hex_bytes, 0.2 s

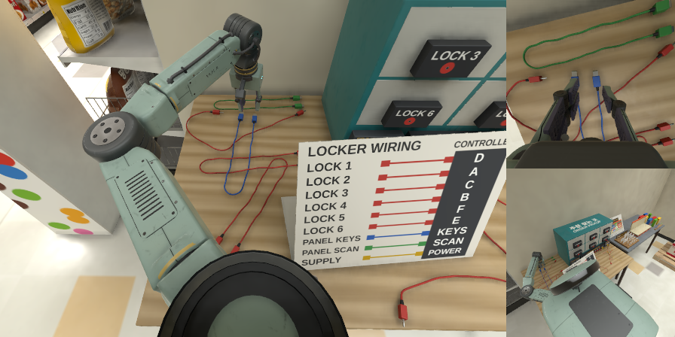R -12 485 625, 5 97 22, 97 0 -23, 40. Base. Head 0 53. Camera 563, 0 80 60, 100 0 0

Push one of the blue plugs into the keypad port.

7C989387684A8206C9AA2800800800800800
